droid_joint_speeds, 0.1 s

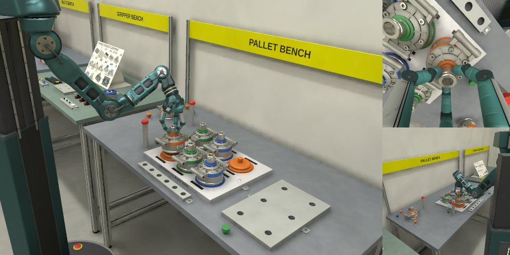R joints -50 31 92 -38 -103 -126, 435 315 132, 0 0 -100, -94 34 0, 24, tips 0 -18 152, 19 11 152, -18 10 152. Torso joints 762. Base. Camera 990 -950 764, -32 85 -41, 93 36 2

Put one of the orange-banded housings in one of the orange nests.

[-0.01, -0.02, -0.06, 0.01, 0.05, 0.06, 0.94, 0.000, 0.000, 0.000, 0.000, 0.000, 0.000, 0.000, 0.000, 0.000, 0.000, 0.000, 0.000, 0.00]
